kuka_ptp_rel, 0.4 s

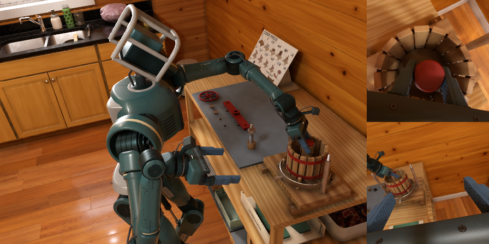R joints 14 44 50 142 -93 95 7, 353 -330 438, 87 39 -31, 41 -91 0, 110. L joints 97 20 -109 75 -100 53 46, 640 67 196, 48 -14 -87, -28 -96 0, 40. Torso joints 419. Base. Camera 414 -1013 1047, -20 81 -55, 98 17 -10

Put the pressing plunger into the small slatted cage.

R: PTP_REL {A1 0.01, A2 0.03, A3 -0.15, A4 -0.05, A5 -0.09, A6 -0.06, A7 0.00}
L: PTP_REL {A1 -0.21, A2 -0.14, A3 -0.05, A4 -0.28, A5 -0.07, A6 -0.11, A7 -0.07}
L: GRIP(52.9)
